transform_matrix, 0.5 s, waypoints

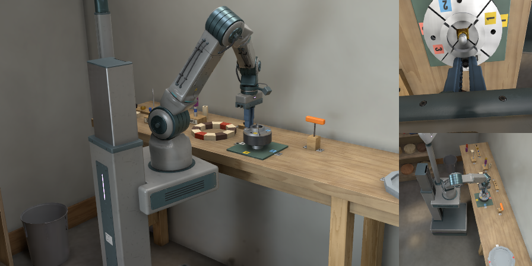R 414 -14 96, -1 1 -100, -98 -19 1, 9. Base. Camera -892 -1448 720, 57 76 -32, 79 -61 -4
matrix: 0.186 -0.983 -0.009 0.414 -0.982 -0.186 0.013 -0.014 -0.015 0.006 -1.000 0.096; gripper: 0.009
base: 0.000 0.000 0.000

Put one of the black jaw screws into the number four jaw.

matrix: 0.185 -0.983 -0.009 0.414 -0.983 -0.185 0.013 -0.014 -0.014 0.007 -1.000 0.092; gripper: 0.020
